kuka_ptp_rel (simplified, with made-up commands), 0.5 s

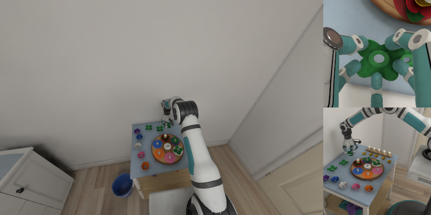R joints -4 56 71 -5 57 -44, 709 29 86, -6 -7 -100, 63 77 -9, 50, tips 0 -33 145, 30 -11 145, 19 25 146, -21 28 146, -31 -10 146. Torso joints 676. Base. Camera 29 176 873, 77 -10 -63, -13 -99 0

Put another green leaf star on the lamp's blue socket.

PTP_REL {A1 -5.94, A2 -12.17, A3 19.25, A4 -1.68, A5 -8.17, A6 -12.33}
GRIP(35.2)
